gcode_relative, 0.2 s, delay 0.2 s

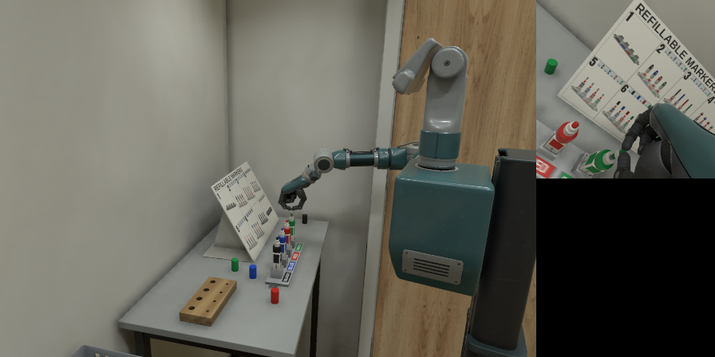R 539 -365 152, 4 -5 -100, 97 25 2, 0, tips 18 35 107, 19 53 109, 6 45 65, -10 42 57, -22 41 52. Base. Camera 1 799 617, 46 -85 -26, -88 -48 1

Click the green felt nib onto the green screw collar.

G91 G1 X-0.2 Y0.6 Z-3.7
